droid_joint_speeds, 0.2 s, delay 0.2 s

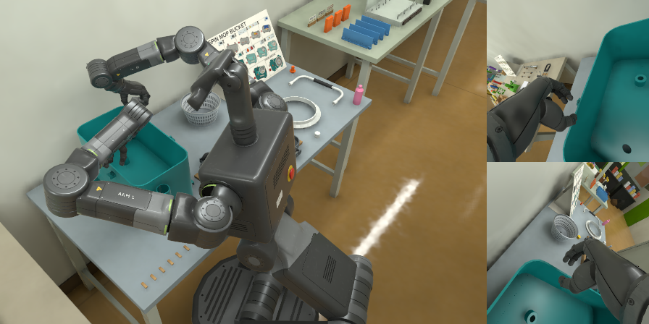R joints 123 19 -125 68 -74 110 -28, 561 -246 934, 0 0 -100, -42 -91 0, 30, tips 15 24 124, 23 69 125, 6 69 125, -10 40 66, -21 39 60. L joints 114 19 -92 112 70 -103 113, 471 34 942, 1 0 -100, -91 -40 -1, 30, tips 15 -24 124, 24 -69 125, 6 -69 125, -10 -40 66, -21 -39 59. Torso joints 194. Base. Camera -224 737 1848, 25 -66 -71, -94 -35 0

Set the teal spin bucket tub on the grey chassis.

[0.00, 0.00, 0.00, 0.00, 0.00, 0.00, 0.00, 0.69, 0.000, 0.000, 0.000, 0.000, 0.000, 0.000, 0.000, 0.000, 0.000, 0.000, 0.000, 0.000, 0.000, 0.000, 0.000, 0.29, -0.20, -0.29, -0.17, 0.52, -0.03, 0.69, 0.69, 0.000, 0.000, 0.000, 0.000, 0.000, 0.000, 0.000, 0.000, 0.000, 0.000, 0.000, 0.000, 0.000, 0.000, 0.000, -0.001, 0.000, 0.000, 0.00]
